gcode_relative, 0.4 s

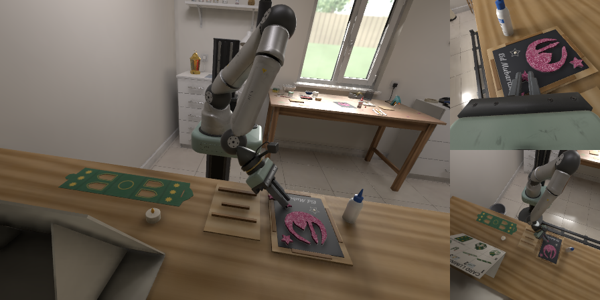R 457 279 26, 24 75 -62, 95 -31 0, 13. Base. Camera 951 149 422, -88 -10 -46, -15 99 7

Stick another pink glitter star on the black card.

G91 G1 X0.5 Y-0.3 Z-1.8 A0.0 B0.0 C0.0 S11.1
